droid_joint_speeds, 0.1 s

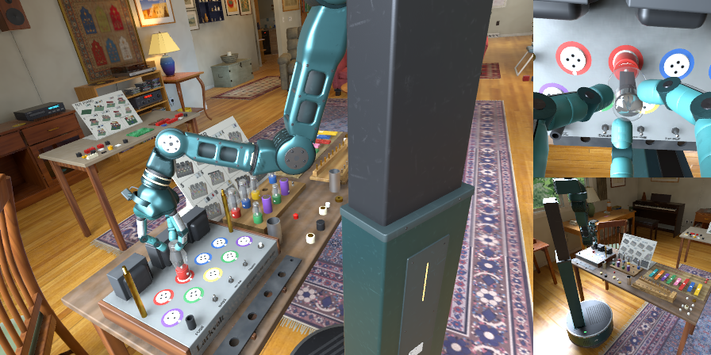R joints -67 11 100 17 -75 154, 214 398 174, 0 -1 -100, 7 -100 1, 26, tips 0 -17 151, 20 12 153, -21 12 153. Torso joints 798. Base. Camera -458 447 627, 80 -39 -45, -49 -86 -12

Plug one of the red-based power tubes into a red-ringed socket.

[0.42, 0.03, 0.21, 0.06, -0.25, 0.00, 0.74, 0.000, -0.052, 0.005, 0.032, 0.016, 0.000, -0.041, 0.029, -0.003, 0.000, 0.000, 0.000, 0.00]
